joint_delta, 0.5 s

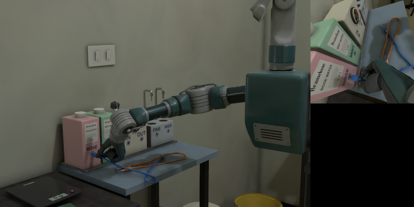R joints 79 -7 -94 64 -138 89 16, 665 146 65, 77 29 -57, -6 -86 -51, 0, tips 14 38 124, 16 56 126, 7 44 71, -10 40 62, -21 39 56. Torso joints 607. Base. Camera -348 1140 511, 59 -78 -18, -80 -60 -1

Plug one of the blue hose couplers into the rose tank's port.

R488535531507497423518501t505529486i506469484m500500495r500500496l500501496 B500500500
